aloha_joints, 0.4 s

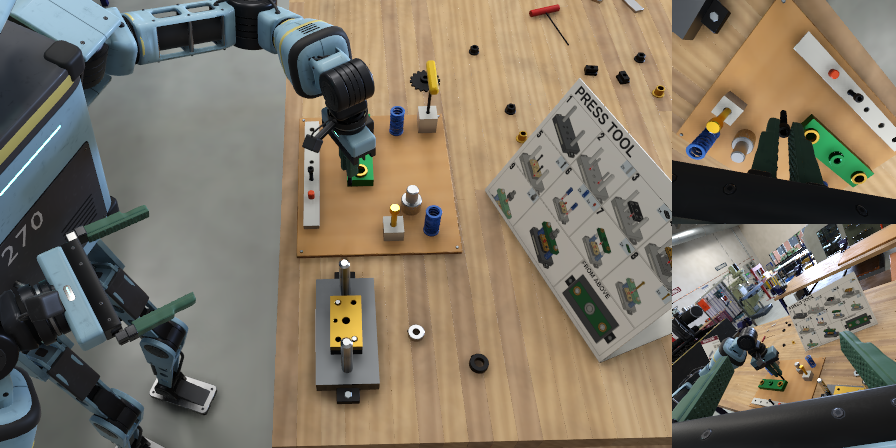R joints 61 31 -16 137 -114 68 37, 410 -86 454, 56 83 -9, 77 -55 -33, 110. L joints 75 57 -58 99 77 -101 90, 468 361 146, 1 1 -100, -80 60 0, 11. Torso joints 502. Base. Camera 771 -382 1102, -24 52 -82, 93 38 -3
[1.315, 0.998, -1.019, 1.731, 1.344, -1.763, 1.564, 0.10, 1.068, 0.538, -0.272, 2.384, -1.996, 1.191, 0.638, 1.00, 0.502, 0.000, 0.000, 0.000]

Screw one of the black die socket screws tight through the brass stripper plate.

[1.433, 0.754, -1.052, 1.529, 1.299, -1.824, 1.886, 0.00, 1.071, 0.538, -0.271, 2.384, -1.994, 1.192, 0.638, 1.00, 0.502, 0.000, 0.000, 0.000]
